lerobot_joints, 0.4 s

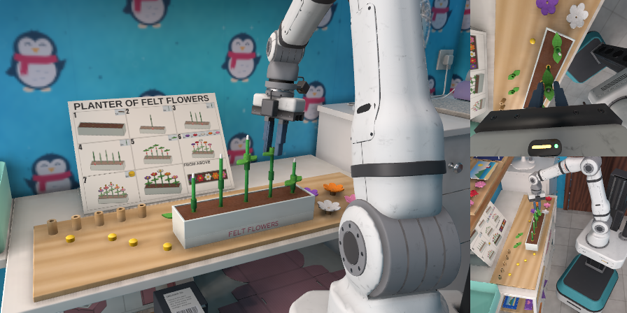R joints 80 14 109 7 62 47, 161 -435 193, 9 10 -99, -76 64 -1, 20. Torso joints 395. Base. Camera 269 420 454, -2 -95 -31, -100 2 1
{"j1.pos": 79.9, "j2.pos": 14.0, "j3.pos": 109.1, "j4.pos": 6.8, "j5.pos": 61.8, "j6.pos": 46.7, "grip.pos": 18, "t1.pos": 395.2, "forward.pos": 0.0, "left.pos": 0.0, "turn_left.pos": 0.0}

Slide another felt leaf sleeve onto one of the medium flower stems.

{"j1.pos": 76.7, "j2.pos": 12.9, "j3.pos": 114.0, "j4.pos": 0.2, "j5.pos": 53.1, "j6.pos": 53.3, "grip.pos": 18, "t1.pos": 395.2, "forward.pos": 0.0, "left.pos": 0.0, "turn_left.pos": 0.0}
